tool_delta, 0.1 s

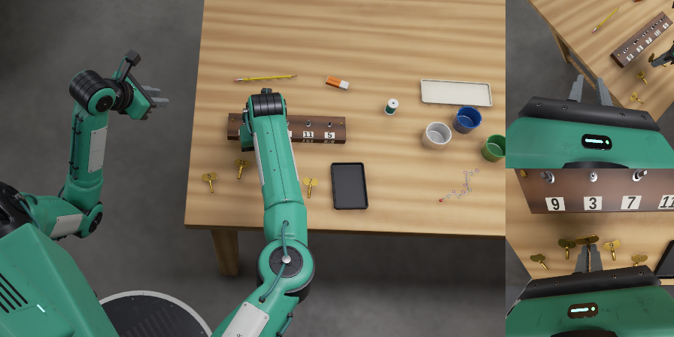R 36 1169 538, -1 100 -7, 99 2 13, 5. L -214 1060 641, 50 76 41, 63 1 -78, 25. Camera 1212, 1 92 40, 100 -1 0

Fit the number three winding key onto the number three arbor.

R520511498498512494495 L500500500500500500500
